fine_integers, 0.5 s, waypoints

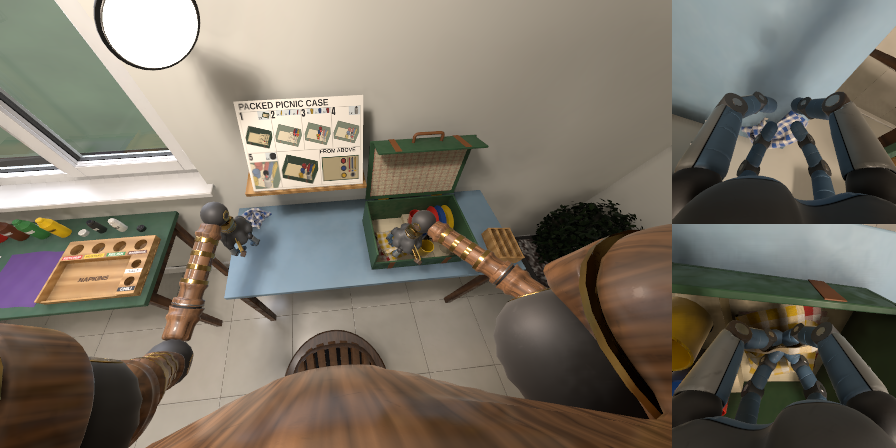R 536 -352 59, 13 9 -99, 62 77 15, 6, tips 0 -14 173, 10 -3 172, -2 11 172, -10 1 171. L 616 321 136, 18 -1 -98, -92 37 -17, 36, tips 0 28 179, 28 0 179, 0 -28 179, -28 0 179. Base. Camera 104 -10 1006, 53 -7 -84, -13 -99 0
53570,-35219,5850,10213,28604,1932,555,0,-1382,17325,1007,-307,17162,-227,1132,17195,-973,54,17118,61568,32116,13612,-16875,24771,-1622,3605,0,2779,17895,2755,28,17876,-12,-2786,17907,-2780,30,17892,0,0,0

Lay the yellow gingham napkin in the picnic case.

53368,-35228,6058,10210,28607,1929,0,0,-1560,17535,1163,9,17359,29,1104,17306,-1128,46,17316,61570,32125,13594,-16879,24774,-1634,3622,0,2789,17895,2681,23,17915,-11,-2798,17905,-2791,30,17888,-10,10,1
